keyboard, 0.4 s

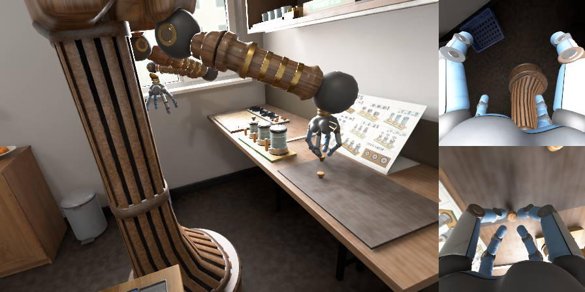R 426 511 1000, 0 100 0, -75 0 66, 42, tips 0 -31 178, 31 -1 178, 0 30 179, -31 0 179. L -445 360 1601, 0 100 0, 81 0 59, 195, tips 0 110 179, 110 0 179, 0 -110 179, -110 0 179. Base. Camera 570, -5 39 92, 99 12 0

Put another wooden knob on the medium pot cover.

R> a1 f5
